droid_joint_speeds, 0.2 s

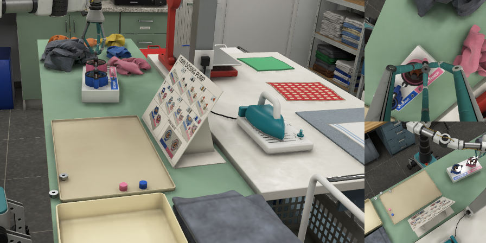R joints 87 -14 -81 30 -101 92 -135, 625 194 143, 0 0 -100, 100 -2 0, 21, tips 0 -15 199, 15 9 199, -15 9 200. Torso joints 414. Base. Camera 61 -1924 752, 41 82 -40, 91 -42 7

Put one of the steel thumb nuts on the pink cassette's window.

[-0.03, 0.03, -0.01, 0.07, -0.01, -0.01, 0.05, 0.97, 0.000, 0.000, 0.000, 0.000, 0.000, 0.000, 0.000, 0.000, 0.000, 0.000, 0.000, 0.000, 0.00]
